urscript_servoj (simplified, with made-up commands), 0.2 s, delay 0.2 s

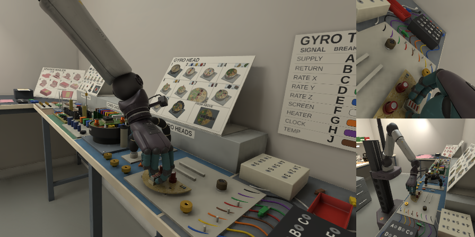R joints 20 33 1 107 -58 43 115, 467 -254 837, -1 0 -100, -1 -100 0, 18, tips 15 30 124, 24 64 125, 6 63 125, -10 40 66, -21 39 60. Torso joints 603. Base. Camera 165 -587 1081, 72 66 -21, 68 -73 7
servoj([0.3552, 0.5771, 0.0160, 1.8619, -1.0094, 0.7537, 2.0157])
rq_move(208)
set_thumb([0.015, 0.030, 0.124])
set_index([0.024, 0.064, 0.125])
set_middle([0.006, 0.063, 0.125])
set_ring([-0.010, 0.040, 0.066])
set_little([-0.021, 0.039, 0.060])
set_torso([0.603])
set_base([0.000, 0.000, 0.0000])

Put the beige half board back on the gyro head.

rq_move(255)
set_thumb([0.015, 0.035, 0.124])
set_index([0.023, 0.060, 0.125])
set_middle([0.007, 0.057, 0.124])
set_little([-0.021, 0.039, 0.059])
set_base([0.000, 0.000, 0.0001])
